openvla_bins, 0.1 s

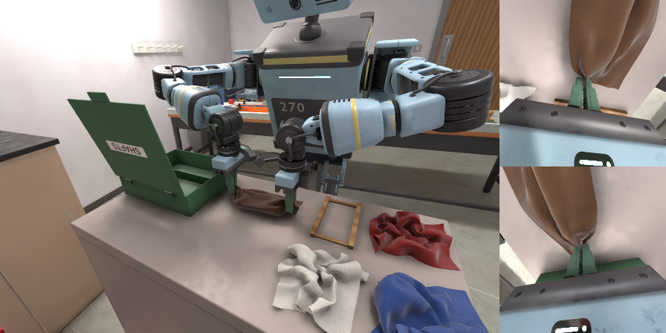R -54 69 712, 5 90 44, -47 41 -78, 3. L 113 111 634, 5 90 44, 48 -40 78, 5. Base. Camera 420, -5 -90 -44

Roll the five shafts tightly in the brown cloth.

128 131 128 128 128 128 0 127 129 128 128 128 128 0 128 128 128
